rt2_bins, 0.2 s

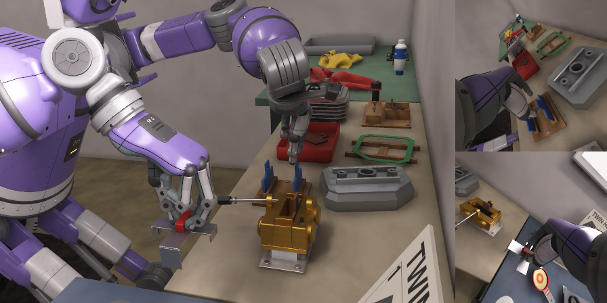R 454 -358 149, 0 0 -100, 100 -4 0, 7, tips 15 36 124, 23 58 125, 6 58 125, -10 43 56. L 542 -6 94, -9 1 -100, -5 -100 -1, 17, tips 14 -25 124, 15 -70 125, 6 -43 74, -10 -40 66. Base. Camera 664 -815 431, -28 88 -37, 96 28 -7

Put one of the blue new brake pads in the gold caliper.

0 128 128 128 128 128 128 255 128 128 128 128 128 128 128 128 128 128 128 128 128 127 127 128 128 130 212 128 128 128 128 128 128 128 128 128 128 128 128 128 128 128
